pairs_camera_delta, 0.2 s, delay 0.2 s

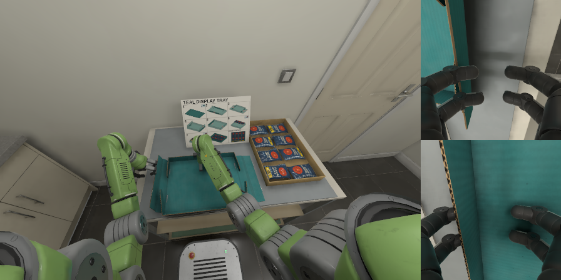R -41 129 844, -3 44 90, 10 89 -44, 48, tips 19 -33 133, 18 31 131, -18 31 131, -18 -32 131. L -315 168 724, 22 60 77, -97 22 10, 30, tips 19 23 131, 18 -22 129, -18 -16 127, -18 24 130. Base. Camera 742, 0 -65 -76

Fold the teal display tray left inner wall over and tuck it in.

R: position x=+0 y=+10 z=+9 rotation rx=+0.6 ry=+0.0 rz=+0.2 grip=+6 thumb thumb_x=+1 thumb_y=+1 thumb_z=+0 index index_x=+0 index_y=+7 index_z=+5 middle middle_x=+0 middle_y=+7 middle_z=+4 ring ring_x=+0 ring_y=+7 ring_z=-3 | L: position x=+63 y=+3 z=+14 rotation rx=-2.0 ry=-5.6 rz=+4.8 grip=+2 thumb thumb_x=+0 thumb_y=+0 thumb_z=+0 index index_x=+0 index_y=-2 index_z=+2 middle middle_x=+0 middle_y=-14 middle_z=+6 ring ring_x=+0 ring_y=+0 ring_z=+0 | base forward=+0 left=+0 turn_left=-0.1
